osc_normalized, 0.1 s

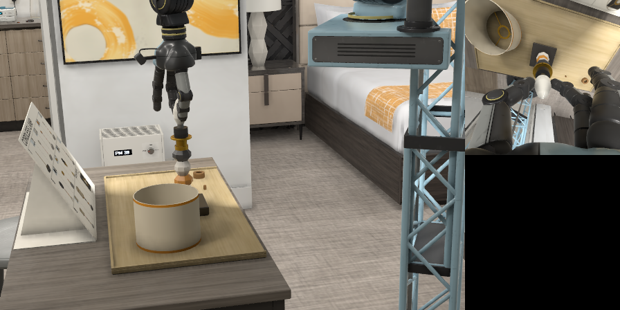R 516 175 279, -1 -1 -100, 65 -76 0, 27, tips 0 -26 176, 30 95 176, 0 25 178, -30 96 176. Camera -218 1822 683, 33 -90 -28, -94 -33 -3

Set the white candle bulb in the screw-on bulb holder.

[0.003, 0.000, 0.000, -0.001, 0.001, -0.283, 0.84, 0.000, 0.000, 0.000, 0.000, 0.000, 0.000, 0.000, 0.000, 0.000, 0.000, 0.000, 0.000]
